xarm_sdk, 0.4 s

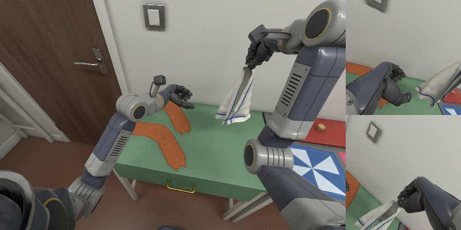R 590 -136 1202, 31 6 -95, 93 20 31, 0, tips 15 39 125, 22 50 126, 4 49 125, -12 47 122, -28 49 109. L 554 37 1047, 23 -84 -50, -97 -26 0, 45, tips 15 -17 124, 21 -77 125, 4 -77 125, -12 -77 122, -27 -79 109. Base. Camera 111 15 1455, 65 13 -75, 19 -98 0
right.set_servo_cartesian([590.5, -135.6, 1202.3, 161.8, 0.2, 102.2])
right.set_gripper_position(0)
right.move_thumb(15.4, 38.9, 124.5)
right.move_index(22.5, 50.1, 125.5)
right.move_middle(4.3, 48.9, 125.5)
right.move_ring(-12.5, 46.8, 122.0)
right.move_little(-27.6, 48.8, 109.4)
left.set_servo_cartesian([554.2, 36.9, 1047.1, 179.9, -60.2, -74.9])
left.set_gripper_position(401)
left.move_thumb(15.0, -16.6, 124.5)
left.move_index(21.0, -76.9, 125.2)
left.move_middle(4.1, -76.9, 124.9)
left.move_ring(-12.4, -77.5, 121.7)
left.move_little(-27.3, -79.3, 109.1)
base.move(0.0, 0.0, 0.0)

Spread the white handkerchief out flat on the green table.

right.set_servo_cartesian([590.4, -135.6, 1202.3, 161.7, 0.2, 102.2])
right.move_thumb(17.0, 57.9, 117.0)
right.move_index(20.0, 38.3, 120.4)
right.move_middle(4.7, 44.0, 123.1)
right.move_little(-27.0, 49.1, 109.3)
left.set_servo_cartesian([554.3, 36.9, 1047.1, 179.9, -60.2, -74.9])
left.set_gripper_position(399)
left.move_thumb(14.7, -16.6, 123.6)
left.move_index(20.9, -76.3, 125.1)
left.move_middle(4.1, -76.8, 125.0)
left.move_ring(-12.4, -77.3, 121.7)
left.move_little(-27.1, -79.9, 109.1)
base.move(-0.2, -0.2, 0.0)
